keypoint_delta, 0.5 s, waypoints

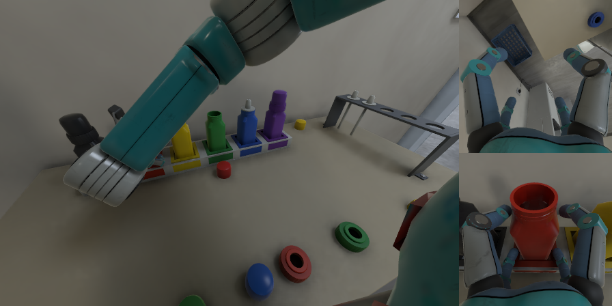R -235 241 332, -33 40 85, 76 65 -2, 87, tips 0 -51 123, 50 0 123, 0 50 123, -51 0 123. L -425 9 -57, 0 100 -1, 81 1 59, 100, tips 0 57 123, 57 0 123, 0 -57 123, -57 0 123. Base. Head -36 38. Camera 335, 0 62 79, 100 0 0

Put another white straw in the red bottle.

R508386476529591480508551432t500512500i490500500m500490500r510500500 L500500500504500502497500497t500500500i500500499m500500499r500500499 E500499
